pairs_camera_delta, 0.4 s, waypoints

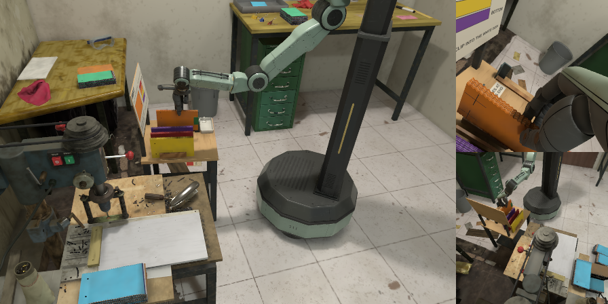R -247 -207 1696, -4 83 55, -12 -55 83, 7, tips 20 43 148, 30 70 150, 7 69 150, -13 50 68. Base. Camera 1561, 3 -79 -62

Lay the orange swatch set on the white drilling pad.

position x=+60 y=-17 z=+10 rotation rx=+2.0 ry=-1.8 rz=+2.3 grip=-7 thumb thumb_x=+3 thumb_y=+25 thumb_z=-10 index index_x=-1 index_y=-14 index_z=-5 middle middle_x=+0 middle_y=-15 middle_z=-7 ring ring_x=-1 ring_y=+2 ring_z=-1 | base forward=+0 left=+0 turn_left=+0.0
